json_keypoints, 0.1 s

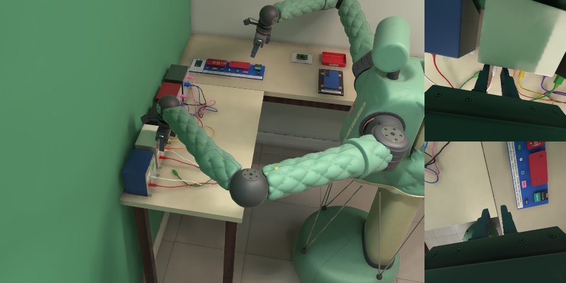R 590 -423 201, 26 0 -97, -2 -100 0, 23. L 890 177 107, 17 -1 -99, -4 -100 0, 23. Base. Camera 493 1458 1366, 11 -72 -68, -99 -16 1
{"right": {"points": [558.7, -422.5, 316.4, 590.6, -401.4, 200.7, 589.5, -444.3, 200.5]}, "left": {"points": [869.4, 177.6, 225.7, 888.8, 155.2, 107.4, 890.4, 198.1, 107.4]}, "base": [0.0, 0.0, 0.000]}

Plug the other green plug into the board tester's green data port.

{"right": {"points": [558.3, -422.3, 316.7, 590.2, -401.2, 200.9, 589.2, -444.1, 200.8]}, "left": {"points": [851.4, 192.4, 225.4, 869.7, 166.6, 107.4, 876.3, 212.1, 107.4]}, "base": [0.1, -0.1, 0.000]}
